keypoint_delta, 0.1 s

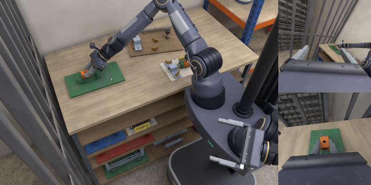R -319 932 913, -76 58 -31, -38 0 92, 28. L 209 692 376, -93 7 36, 33 -29 90, 110. Base. Camera 1003, -3 77 64, 100 4 0

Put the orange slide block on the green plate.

R500504501489500526510500475 L500500500500500500500500500 B500500500
